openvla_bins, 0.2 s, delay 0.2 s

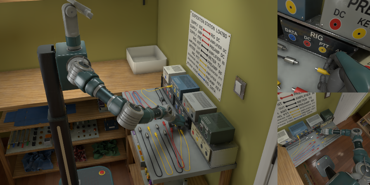R 225 206 1672, -6 64 76, 98 -11 17, 7, tips 18 31 106, 18 63 108, 6 43 74, -10 40 66, -22 39 60. Base. Camera 1031, -1 -86 -51

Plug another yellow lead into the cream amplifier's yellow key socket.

128 131 130 128 128 128 19 128 128 128 128 128 128 128 128 128 128 128 128 128 128 128 128 128 128
